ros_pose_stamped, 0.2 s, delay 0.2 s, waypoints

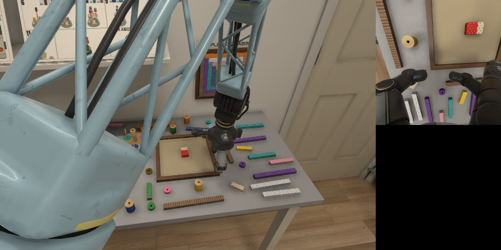R 646 -131 76, 4 9 -100, 95 29 6, 47, tips 0 -36 158, 30 116 165, 0 33 160, -30 123 158. Camera 92 -165 679, 75 19 -63, 25 -97 1
pose: {position: {x: 0.6463, y: -0.1314, z: 0.0762}, orientation: {x: -0.593, y: -0.804, z: -0.047, w: 0.010}}
gripper: {position: 0.0466}
thumb: {thumb_x: 0.0000, thumb_y: -0.0364, thumb_z: 0.1575}
index: {index_x: 0.0303, index_y: 0.1157, index_z: 0.1646}
middle: {middle_x: 0.0000, middle_y: 0.0335, middle_z: 0.1603}
ring: {ring_x: -0.0303, ring_y: 0.1233, ring_z: 0.1584}

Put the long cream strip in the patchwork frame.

pose: {position: {x: 0.6176, y: -0.1801, z: 0.0762}, orientation: {x: -0.364, y: -0.931, z: -0.036, w: 0.005}}
gripper: {position: 0.0470}
thumb: {thumb_x: 0.0000, thumb_y: -0.0366, thumb_z: 0.1578}
index: {index_x: 0.0303, index_y: 0.1222, index_z: 0.1588}
middle: {middle_x: 0.0000, middle_y: 0.0334, middle_z: 0.1596}
ring: {ring_x: -0.0303, ring_y: 0.1247, ring_z: 0.1571}
